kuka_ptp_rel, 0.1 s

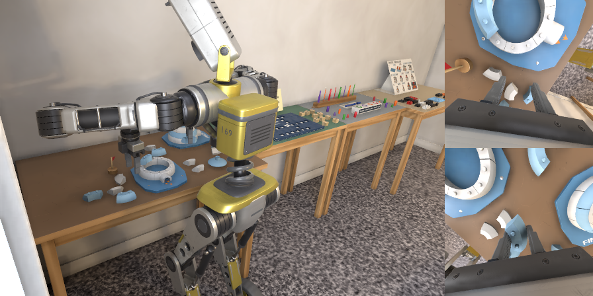R joints 87 36 -102 117 -99 79 19, 361 -107 104, 0 -1 -100, 89 -45 0, 32. L joints 83 60 -104 132 73 -77 -15, 310 205 91, 1 0 -100, -100 -1 -1, 53. Torso joints 399. Base. Camera -666 697 701, 64 -63 -44, -69 -73 5

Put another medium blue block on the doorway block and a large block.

R: PTP_REL {A1 -0.68, A2 -4.84, A3 0.97, A4 -4.37, A5 0.58, A6 0.23, A7 2.37}
R: GRIP(26.5)
L: PTP_REL {A1 -1.04, A2 5.61, A3 -1.40, A4 2.15, A5 -2.11, A6 1.57, A7 -6.21}
